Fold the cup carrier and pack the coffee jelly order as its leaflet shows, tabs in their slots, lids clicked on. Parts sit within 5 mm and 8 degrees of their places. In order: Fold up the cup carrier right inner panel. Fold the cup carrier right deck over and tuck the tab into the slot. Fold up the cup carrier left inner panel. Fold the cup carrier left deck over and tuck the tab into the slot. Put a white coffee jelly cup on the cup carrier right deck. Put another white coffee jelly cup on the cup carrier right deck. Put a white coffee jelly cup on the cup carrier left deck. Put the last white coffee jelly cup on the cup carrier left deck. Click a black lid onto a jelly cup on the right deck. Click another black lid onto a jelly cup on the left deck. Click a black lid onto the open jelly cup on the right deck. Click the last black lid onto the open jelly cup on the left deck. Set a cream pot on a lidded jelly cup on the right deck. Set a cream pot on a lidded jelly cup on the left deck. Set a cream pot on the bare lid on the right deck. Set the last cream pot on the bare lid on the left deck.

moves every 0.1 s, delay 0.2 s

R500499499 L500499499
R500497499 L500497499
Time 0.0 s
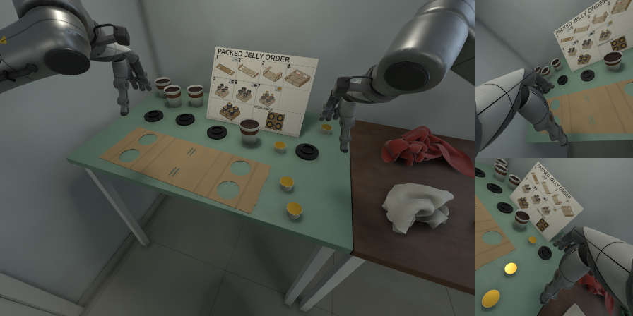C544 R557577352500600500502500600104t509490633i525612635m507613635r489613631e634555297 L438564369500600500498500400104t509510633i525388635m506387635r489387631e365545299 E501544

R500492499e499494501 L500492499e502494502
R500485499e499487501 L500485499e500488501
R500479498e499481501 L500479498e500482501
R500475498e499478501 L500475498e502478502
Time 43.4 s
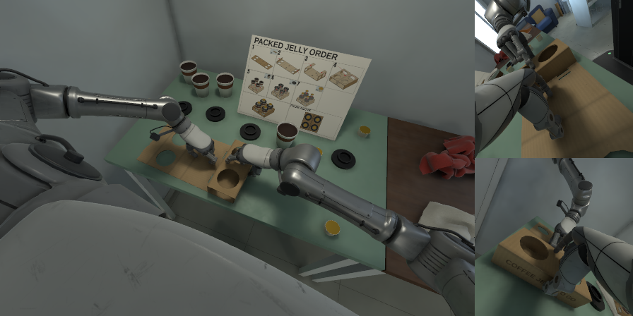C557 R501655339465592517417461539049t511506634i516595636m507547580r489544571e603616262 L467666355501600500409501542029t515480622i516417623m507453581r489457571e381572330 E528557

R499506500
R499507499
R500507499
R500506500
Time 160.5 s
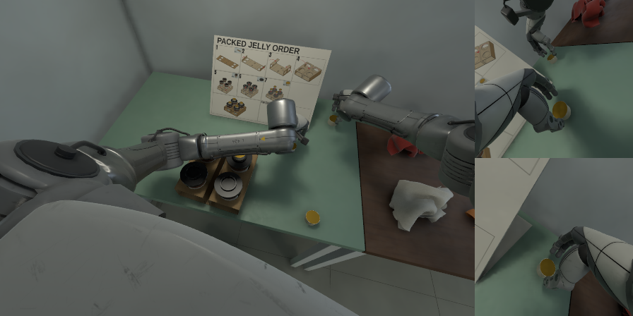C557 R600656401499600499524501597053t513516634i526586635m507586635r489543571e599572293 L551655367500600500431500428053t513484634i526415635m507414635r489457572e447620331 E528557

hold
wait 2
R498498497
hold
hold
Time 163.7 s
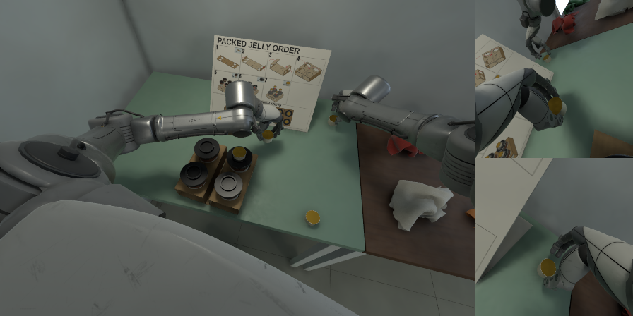C557 R600656401499600500524500597053t513516634i526586635m507586635r489543571e600572293 L525648369500600501410500457036t514476634i526424635m507423635r489455562e417605337 E528557

L468484495499518500500t500492499
L468483493499518500500t500492499
L468483491500518500500t500492499
L469483489500518500500t500492498
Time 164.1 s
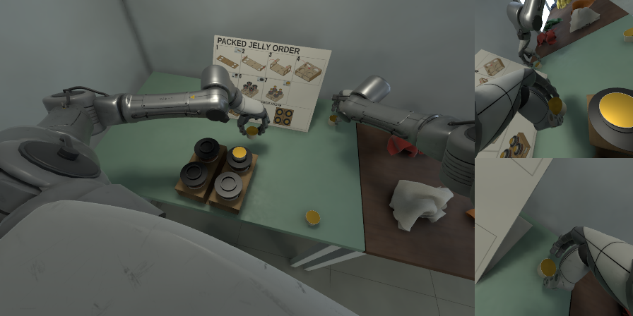C557 R600656401499600500524500597053t513516634i526586635m507586635r489543571e600572293 L509641368500600501401501487036t514476634i526424635m507423635r489454562e399585338 E528557

L469483486499518501500t500492498
L468483485499518501500t500492498
L468483483499519500500t500492499
L466485481499518500500t500492499
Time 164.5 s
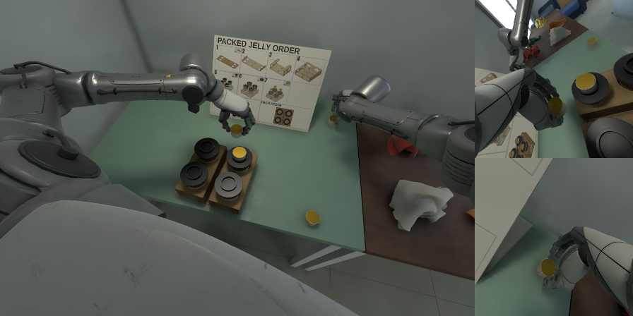C557 R600656401499600500524501597053t513516634i526586635m507586635r489543571e600572293 L495634363500600501401500513036t514476634i526424635m507423635r489454562e388570336 E528557

L465488480499517501500t500492499
L467495480499515501500t500492499
L472503483499512501500t500492499
L482511489499508501500t500492499
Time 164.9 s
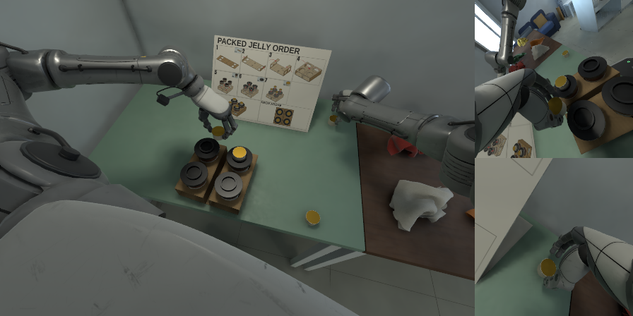C557 R600656401499600500524501597053t513516634i526586635m507586635r489543571e600572293 L482629357501600501407500536036t514476634i526424635m507423635r489454562e382560332 E528557

L492515494t500492498
L498510497t500492498
Lt500492498
Lt500492499
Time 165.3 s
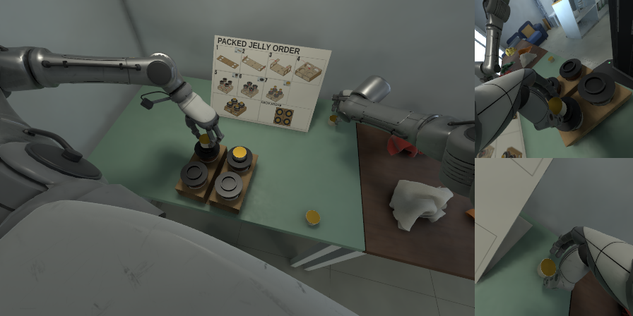C557 R600656401499600500524500597053t513516634i526586635m507586635r489543571e600572293 L474634352500600500412500547036t514476634i526424635m507423635r489454562e379558329 E528557

Lt500492499
L500499499t500492499
R500500498501500499500 L500500500t500492499
R499503498 L500501500t500492499
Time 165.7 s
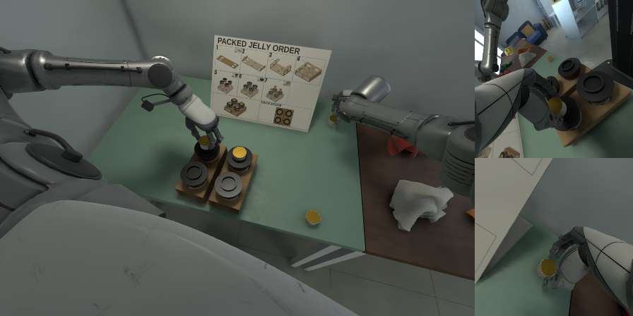C557 R600656401499600500524500597053t513516634i526586635m507586635r489543571e600572293 L474634352500600500412500547036t514476634i526424635m507423635r489454562e378558329 E528557

R499508497 L500502499t500492499
R500510497t500501500i500498500m500498500 L500504498t500492498
R500509497t501505500i500495500m500495500 L501505498t500492498
R499507497t501508500i500492500m500492500 L501505499t500492498
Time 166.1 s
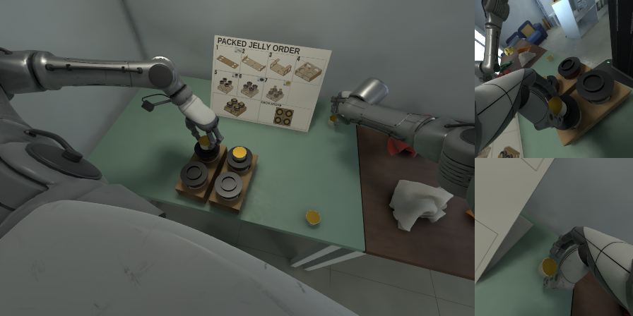C557 R600659401500600500524500597053t513516634i526586635m507586635r489543571e598575293 L474635352500600500412500547036t514476634i526424635m507423635r489454562e379559329 E528557

R500504498t502511500i500490500m500490500 L500503499t500492499
Rt502510500i500489500m500490500 L500502498t500492499
Rt500502499i499500500m500499499 L500502498t499492499
Rt500505498i499501499m500498498r500500497 Lt500492499
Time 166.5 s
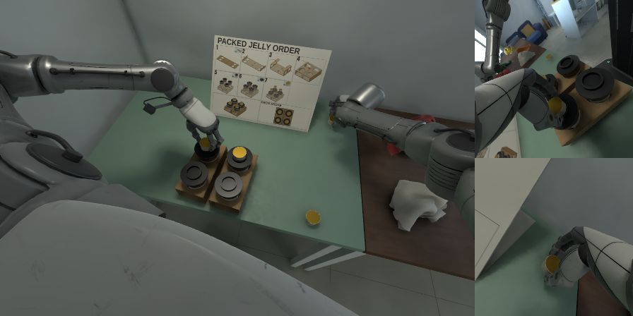C557 R600662401500600500523500597037t514524634i526577635m507577636r489543571e596577293 L474638352500600500412500547036t514476634i526424635m507423635r489454562e379560329 E528557

Rt500506498m500499498 Lt500492498
R500499497t501508499i500496499m500495499r500500497 Lt500492498
Rt500507500i500495500r500500497 Lt499492498
Rt500506499m500494499r500500497 Lt499492499
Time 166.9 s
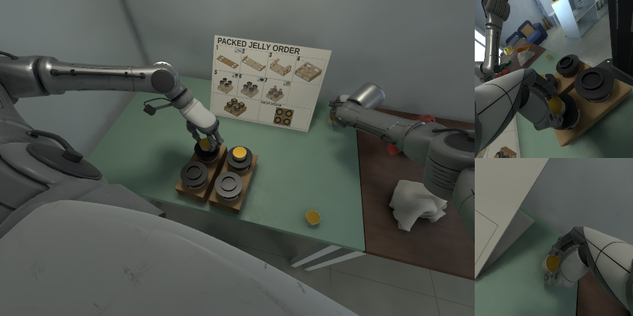C557 R600662401500600500524500597037t514524633i525577635m507578635r489544569e596577293 L474638352500600500412500547036t514476634i526424635m507423635r489454562e379560329 E528557

R499495497t500507499r500500497 Lt499492499
R499492497t500508499i500497500r500501497 Lt499492499
R500488498 Lt499492499
R500485498 Lt499492499
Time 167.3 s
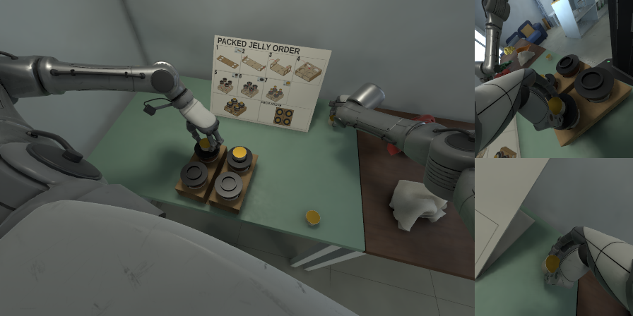C557 R600661401500600500524500597036t514524634i526576635m507577635r489544565e597577293 L474638352500600500412500547036t514476634i526424635m507423635r489454562e379560329 E528557

R500487497t500508498r500501498 Lt499492498
R500490497t500508498 Lt499492498
Rt500508498r500501499 Lt499492498
Rt500507499 Lt499492499
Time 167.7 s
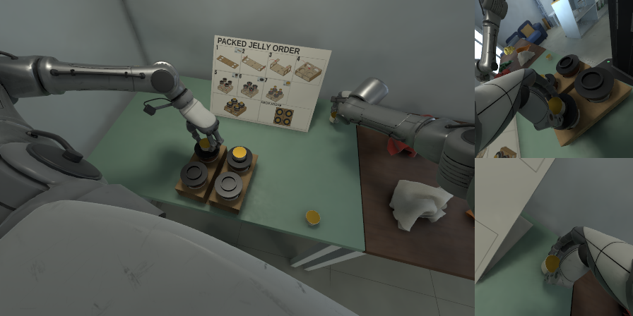C557 R600656401500600501524499597036t514524634i526576636m507577635r489545563e600574293 L474638352500600500412500547036t514476634i526424635m507423635r489454562e379560329 E528557

Lt499492499
Lt499492499
Rt500508499m500496499 Lt499492499
Lt499492498
Lt499492498
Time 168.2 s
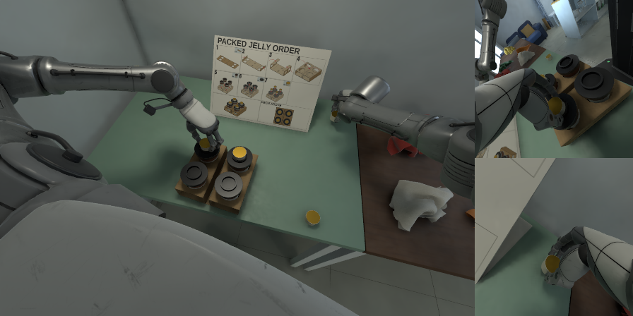C557 R600655401500600500524500597036t514524634i526576636m507577635r489546562e601573293 L474638352500600500412500547036t514476634i526424635m507423635r489454562e379560329 E528557

R501498498 Lt499492498
Lt499492499
Lt499492499
R500499497 Lt499492499
Lt499492499
R495498493e502496501 Lt500496500i500502500m500502500
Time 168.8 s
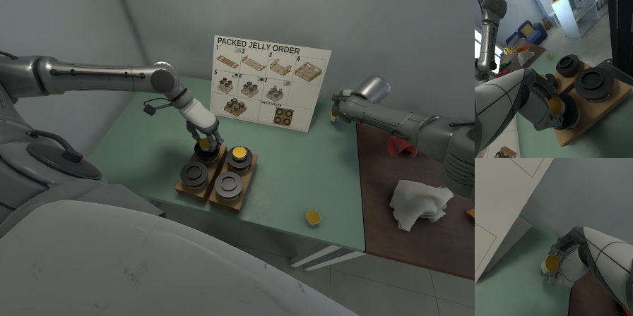C557 R600655401500600500524500597036t514524634i526576636m507577635r489546562e601573293 L474638352500600500412500547036t514476634i526424635m507423635r489454562e379560329 E528557

R486495485500499500500 Lt500500499i500501500m500501500
R478492476500497500500 L500499499t500501500i500499500m500499500
R473492471500496500500
R469492467499496500500 Lt500501500i500498500m500498500
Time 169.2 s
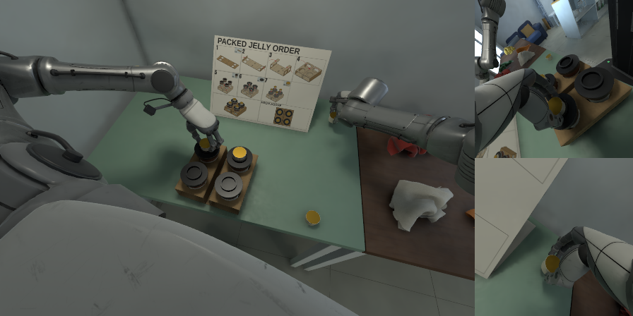C557 R595654396501600501522499598036t514524634i526576636m507577635r489546562e608570289 L474638352500600500412500547038t514477634i526424635m507423635r489454562e379560329 E528557

R465491465499496501500e518493488 Lt500501500
R463490464499495501500e515492490 L500494499t499504500i500495500m500494500
R462489463499494501500e512494492 L500485499t499507500i500491500m500490500r500501504
R462489462499493501500e510495493 L495480502t500502500i500497500m500497500r500501505
